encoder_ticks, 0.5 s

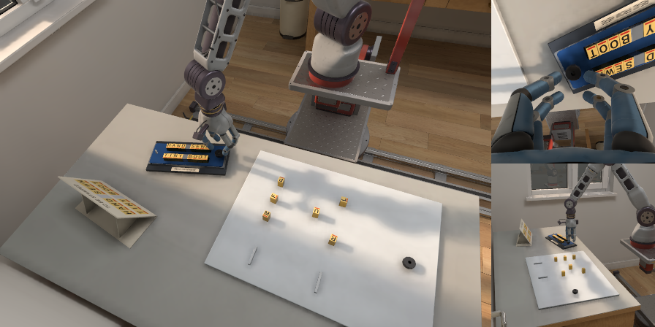R joints 29 31 117 0 33 66, 715 -237 63, 0 0 -100, -9 -100 0, 32, tips 18 -24 147, 18 24 147, -18 24 147, -18 -24 147. Torso joints 386. Camera 1184 109 758, -50 -29 -82, -39 92 -8
2379,2399,3376,2045,2419,2805,32,18,-24,147,18,24,147,-18,24,147,-18,-24,147,386

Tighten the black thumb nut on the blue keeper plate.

2380,2417,3379,2045,2398,2804,32,18,-24,147,18,24,147,-18,24,147,-18,-24,147,386
